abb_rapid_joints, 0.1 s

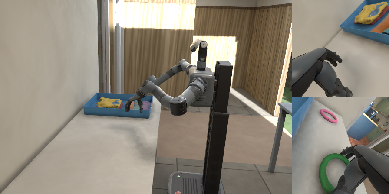R joints 47 90 -85 82 58 -21 64, 565 -619 816, 2 -1 -100, 89 -46 2, 96, tips 17 -17 119, 30 111 120, 6 113 121, -18 107 120. L joints 36 75 -44 138 46 -72 61, 507 164 959, -1 0 -100, -98 19 1, 80, tips 16 1 123, 28 -95 125, 6 -95 125, -17 -95 121. Torso joints 628. Base. Camera 215 1862 1605, 12 -95 -30, -99 -13 3
T_ROB_R: MoveAbsJ [46.9,90.4,-85.4,82.2,58.1,-21.3,63.8], vmax, fine, tool0;
T_ROB_R: g_MoveTo 96.0;
T_ROB_R: Set_thumb [16.6,-17.4,119.3];
T_ROB_R: Set_index [29.7,111.4,120.3];
T_ROB_R: Set_middle [5.6,113.4,120.9];
T_ROB_R: Set_ring [-18.0,107.0,120.4];
T_ROB_L: MoveAbsJ [36.3,74.8,-44.0,137.8,45.6,-71.5,61.3], vmax, fine, tool0;
T_ROB_L: g_MoveTo 79.6;
T_ROB_L: Set_thumb [16.5,1.3,123.3];
T_ROB_L: Set_index [27.9,-94.8,125.2];
T_ROB_L: Set_middle [5.6,-94.8,124.7];
T_ROB_L: Set_ring [-16.9,-95.0,121.5];
Set_torso [627.7];
Set_base [0.0,0.0,0.0];

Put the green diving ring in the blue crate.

T_ROB_R: MoveAbsJ [47.7,91.6,-85.3,83.5,59.7,-22.2,62.3], vmax, fine, tool0;
T_ROB_R: Set_thumb [17.6,2.5,123.5];
T_ROB_R: Set_index [28.6,95.8,124.9];
T_ROB_R: Set_middle [5.6,104.1,123.1];
T_ROB_R: Set_ring [-18.2,106.6,120.7];
T_ROB_L: MoveAbsJ [36.2,74.9,-43.9,137.9,45.6,-71.5,61.3], vmax, fine, tool0;
T_ROB_L: g_MoveTo 79.8;
T_ROB_L: Set_thumb [16.6,1.3,123.4];
T_ROB_L: Set_index [27.8,-94.5,125.2];
T_ROB_L: Set_middle [5.6,-94.4,124.7];
T_ROB_L: Set_ring [-16.7,-94.7,121.5];
